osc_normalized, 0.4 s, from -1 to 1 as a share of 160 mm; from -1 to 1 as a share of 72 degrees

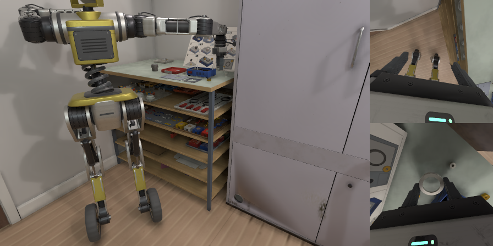R 128 -699 896, 0 0 -100, -98 22 0, 58. L 403 -2 1003, 0 0 -100, 0 -100 0, 110. Base. Camera -1120 -3 1156, 86 -31 -41, -35 -93 -3

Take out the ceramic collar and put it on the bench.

[0.001, 0.000, -0.185, 0.000, 0.000, 0.000, 0.12, 0.000, 0.000, 0.000, 0.000, 0.000, 0.000, -1.00, 0.000, 0.000, 0.000]
